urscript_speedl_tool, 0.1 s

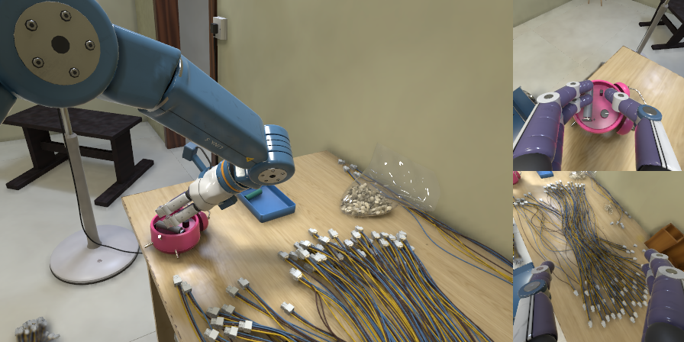R 340 194 -105, 14 68 72, 98 -17 -3, 126, tips 0 -75 146, 12 74 147, -12 74 147. L -137 388 540, -72 64 27, 38 3 92, 15, tips 0 17 145, 12 -15 146, -12 -16 146. Camera 458, 2 48 87, 100 -5 0

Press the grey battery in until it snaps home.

speedl(in_tool([0.000, 0.000, 0.000, 0.00, 0.00, 0.00]), a=5) # right
rq_move(0) # right
set_thumb([0.000, 0.000, 0.000]) # right
set_index([0.000, 0.000, 0.000]) # right
set_middle([0.000, 0.000, 0.000]) # right
speedl(in_tool([-0.003, 0.005, 0.004, 0.00, 0.00, 0.00]), a=5) # left
rq_move(223) # left
set_thumb([0.000, 0.000, 0.000]) # left
set_index([0.000, 0.000, 0.000]) # left
set_middle([0.000, 0.000, 0.000]) # left
